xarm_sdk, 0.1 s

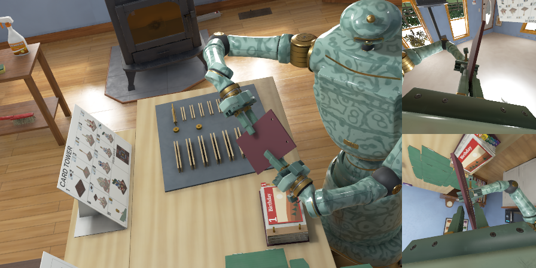R 489 -158 295, 22 80 -56, -95 5 -30, 24. L 509 -88 241, -15 -94 32, 95 -5 31, 5. Base. Camera 1254 543 1257, -46 -58 -67, -68 72 -16
right.set_servo_cartesian([489.0, -158.1, 295.2, -152.0, 50.7, -70.5])
right.set_gripper_position(182)
left.set_servo_cartesian([509.5, -87.8, 241.4, 44.2, 63.8, -51.7])
left.set_gripper_position(35)
base.move(0.0, 0.0, 0.0)

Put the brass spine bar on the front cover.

right.set_servo_cartesian([482.6, -190.0, 310.5, -153.5, 50.2, -72.3])
left.set_servo_cartesian([509.2, -87.7, 241.4, 43.0, 64.1, -52.7])
left.set_gripper_position(0)
base.move(0.0, -0.1, 0.0)
